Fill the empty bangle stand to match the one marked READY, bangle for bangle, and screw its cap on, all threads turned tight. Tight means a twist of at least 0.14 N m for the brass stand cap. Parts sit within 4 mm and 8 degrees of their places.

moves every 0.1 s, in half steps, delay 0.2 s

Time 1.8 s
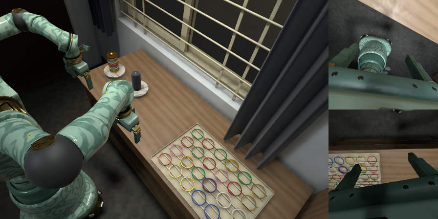C551 R471668353499600499422500562110e455587288 L410676428499600500579500438110e350621467

hold
L498504509502500499500
L500512525505498497500
R498498501 L501524551511496493500
L502538580516496490500
L502546597519496487500
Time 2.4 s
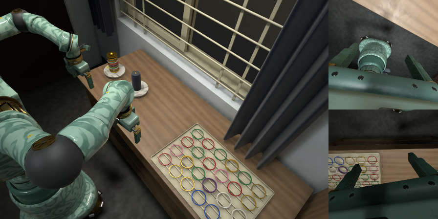C551 R471668353499600499422500562110e455587288 L410677430500600501579501439110e349621468

L502548601521494486500
L502548603523494486500
L502548603523494484500e458550513
L500548603523494484500
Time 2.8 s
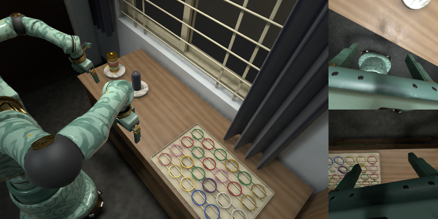C551 R471668353499600499422500562110e455587288 L411688453510598517582502442110e341629472

L501548605523494486500
L503548605523494486500
L502546603523496484500
L502546603523496484500
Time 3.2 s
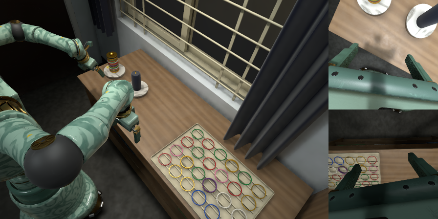C551 R471668353499600499422500562110e455587288 L412699476519592533584502446110e333638474

L505544604523494486500
L512542602523494486500
L521538598523496484500e517522487
L523530579517496487500
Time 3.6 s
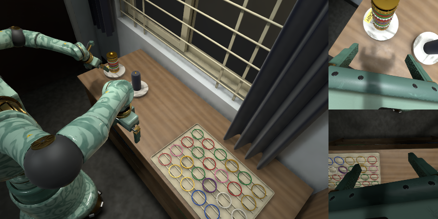C551 R471668353499600499422500562110e455587288 L412709495526585546586501449110e328646474

L520516555512498491500
L514506529509498494500
hold
L502498501
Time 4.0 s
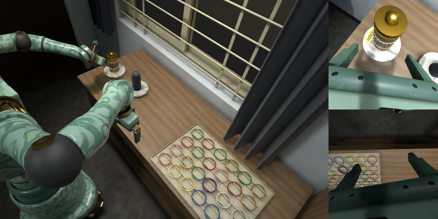C551 R471668353499600499422500562110e455587288 L417716514531575558588500452110e333650470

hold
hold
L495498489498500501500
L488496476495500503500
L470490458487500507500
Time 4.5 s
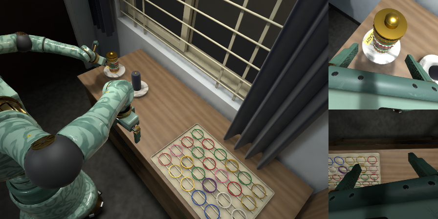C551 R471668353499600499422500562110e455587288 L418716514532574559588500453110e334651470

L449486439480500509500e453484525
L432486431476500512500e441480526
L418486432475500515500e436480525
L409486443473500515500e429478523
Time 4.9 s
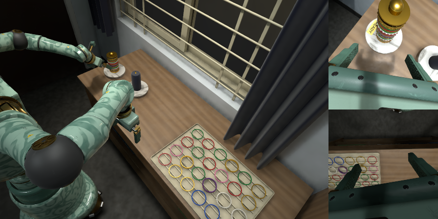C551 R471668353499600499422500562110e455587288 L413715507529579554588500453110e327649473

L403490453473500515500e426476517
L399490460473500515500
L395490463473500515500
L395490463473500515500
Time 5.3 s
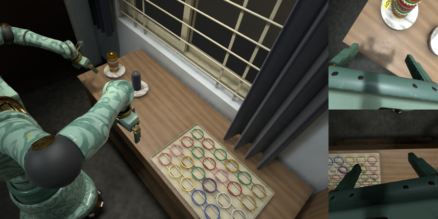C551 R471668353499600499422500562110e455587288 L395711494521590538588500452110e311644478

L396490465473500515500
L396490467473500515500
L400490466473500515500
L418490472476500512500
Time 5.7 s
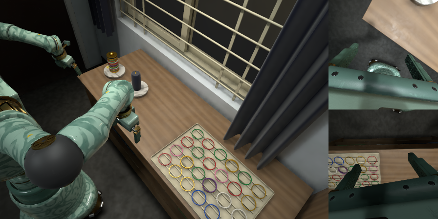C551 R471668353499600499422500562110e455587288 L372709486511597520588500452110e294639479

L443492480484498508500
L468496490491498506500
hold
hold
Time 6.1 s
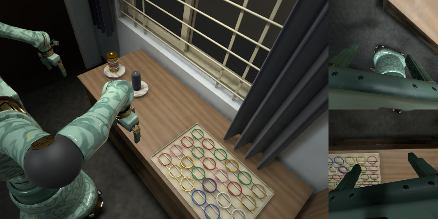C551 R470668353499600499422500562110e455587288 L353707479502600503588499452110e281636477

hold
B501497502
B503487507
B506475513
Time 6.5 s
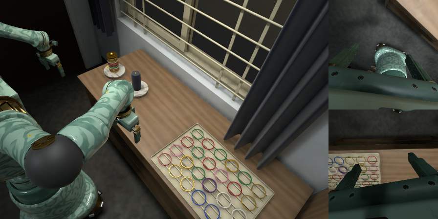C551 R471668353499600499422500562110e455586288 L351707479500600500588500453110e280635477

B510465518
L503498497 B513455523
B514448528
B516443531
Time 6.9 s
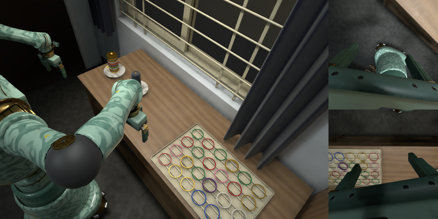C551 R480668354500600499420500560110e467586288 L355707475500600500590500456110e285635471

R501500498 B517441532
B516441531
B515444529
B514450526
